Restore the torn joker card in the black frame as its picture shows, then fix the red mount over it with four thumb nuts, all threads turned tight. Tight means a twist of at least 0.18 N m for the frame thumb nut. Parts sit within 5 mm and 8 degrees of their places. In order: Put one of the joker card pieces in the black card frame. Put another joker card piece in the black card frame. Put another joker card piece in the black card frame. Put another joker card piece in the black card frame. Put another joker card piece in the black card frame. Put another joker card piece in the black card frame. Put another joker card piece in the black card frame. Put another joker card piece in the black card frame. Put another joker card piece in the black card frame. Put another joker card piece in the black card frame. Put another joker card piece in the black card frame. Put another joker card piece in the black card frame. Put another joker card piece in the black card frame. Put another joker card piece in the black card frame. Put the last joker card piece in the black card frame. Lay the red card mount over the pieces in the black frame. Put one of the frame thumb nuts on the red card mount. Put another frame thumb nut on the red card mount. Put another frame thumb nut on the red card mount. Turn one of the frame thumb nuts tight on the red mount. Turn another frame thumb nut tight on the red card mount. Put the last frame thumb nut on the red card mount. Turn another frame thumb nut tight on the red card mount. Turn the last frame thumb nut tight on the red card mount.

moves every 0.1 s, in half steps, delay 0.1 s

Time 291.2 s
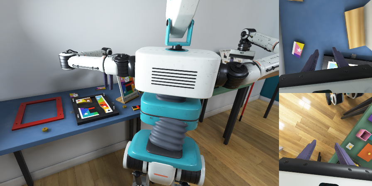C525 R660578490500600500422500563074e672528417 L444614516500600499567499426055e407548451

L532500574502570500500
L532500574502572500500e534482566
L530500574502572498500e538482566
L530498574502570500500e543484564
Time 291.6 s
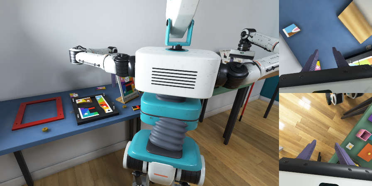C525 R660578490500600500422500563074e672528417 L451615532500600499519499402055e413544467

L530500574502570500500
L530500574502572500500
L530500574502572500500
L532500574502572500500
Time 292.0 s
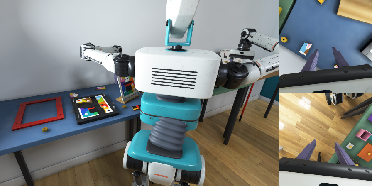C525 R660578490500600500422500563074e672528417 L457614548500600499466500406055e424542482

L530500572502570500500
L527504564502562500500
L521510553502550500500
L512522533502532502500
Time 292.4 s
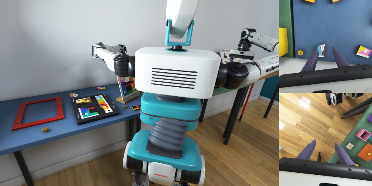C525 R660578490500600500422500563074e672528417 L464615564500600499424500435055e437542494

L505530514502514502500
L500522504
hold
hold
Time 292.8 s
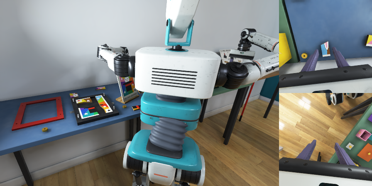C525 R660578490500600500422500563074e672528417 L466620568500600500415500447055e443545497

L500500500
L500502500500500500489
L500512500
L500522500
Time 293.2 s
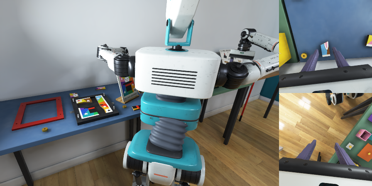C525 R660578490500600500422500563074e672528417 L466620568500600500415500447055e443545497

L500526500
L500522500
L498514500
hold
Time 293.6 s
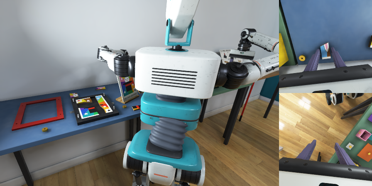C525 R660578490500600500422500563074e672528417 L466625568500600500415500447044e443547497

hold
L500498500500500500484
hold
hold
hold
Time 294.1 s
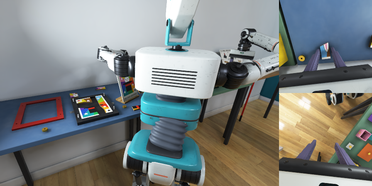C525 R660578490500600500422500563074e672528417 L466625568500600500415500447037e443547497

hold
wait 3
L500482500
L500460498
L495444488e483468487
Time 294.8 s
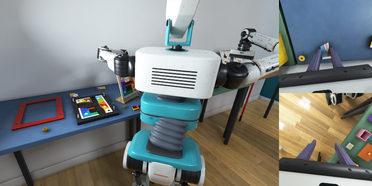C525 R660578490500600500422500563074e672528417 L466624568500600500415500447034e443547497

L486442471
L467460440
L451486409498502498500
L442500393498502498500
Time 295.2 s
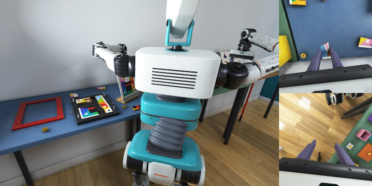C525 R660578490500600500422500563074e672528417 L462613561499600501415500447034e434541491

L442500389498502500500
L442500389
L442500389496502500500
L440500387
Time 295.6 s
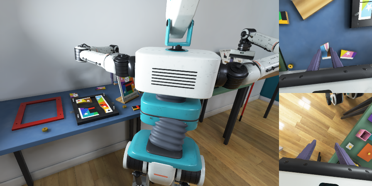C525 R660578490500600500422500563074e672528417 L449613538500600501415500448034e415543470

L440502387498502500500
L440502389498502500500
L442502389498502500500e479534377
L440500389498502500500e491538377
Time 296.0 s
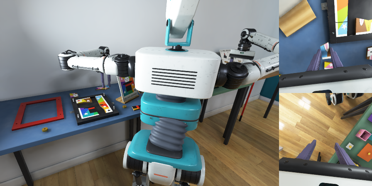C525 R660578490500600500422500563074e672528417 L437613513500600501414501449034e405549445

L442502391496502500500e501536378
L449510403496502500500e510528392
L460520424e515522417
L474532457498502502500
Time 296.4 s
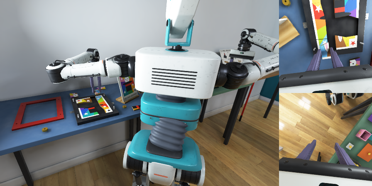C525 R660578489500600500422500563074e672528417 L425613491501600501413501450034e405557418

L489538483
L498524496
hold
hold
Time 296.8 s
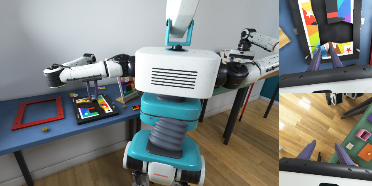C525 R660578490500600500422500563074e672528417 L421620485500600500413500451034e406558412

hold
hold
L500500500496500506500
L500500500493500514500
